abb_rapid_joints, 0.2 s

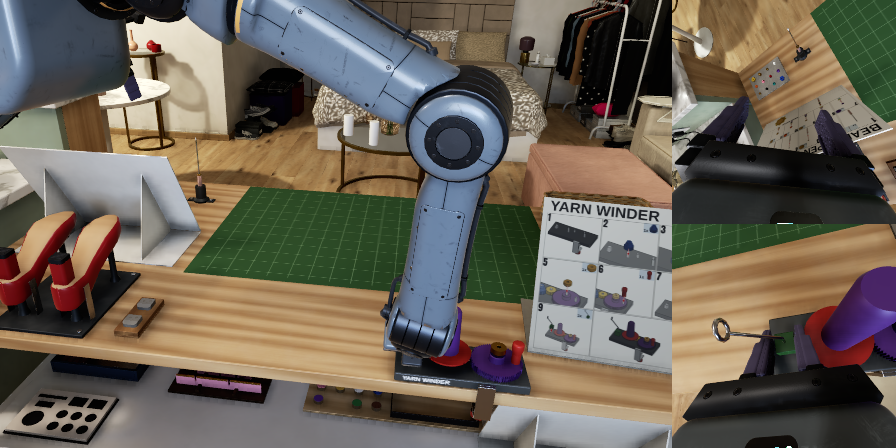R joints 23 67 -105 80 37 -1 -104, 338 -459 47, 70 21 -68, 29 -96 0, 30. L joints 14 22 -9 121 20 -104 144, 532 335 411, 51 24 -83, -34 -83 -45, 94. Torso joints 629. Base. Camera -446 -650 661, 83 36 -43, 41 -91 2
T_ROB_R: MoveAbsJ [23.1,67.4,-105.0,79.9,36.9,-0.8,-104.0], vmax, fine, tool0;
T_ROB_R: g_MoveTo 30.2;
T_ROB_L: MoveAbsJ [14.1,22.2,-9.4,121.0,20.3,-103.5,144.3], vmax, fine, tool0;
T_ROB_L: g_MoveTo 94.0;
Set_torso [628.8];
Set_base [0.0,0.0,0.0];

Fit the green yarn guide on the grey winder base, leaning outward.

T_ROB_R: MoveAbsJ [22.9,68.5,-105.2,81.3,37.4,-0.9,-104.4], vmax, fine, tool0;
T_ROB_L: MoveAbsJ [14.1,22.3,-9.5,121.1,20.3,-103.5,144.3], vmax, fine, tool0;
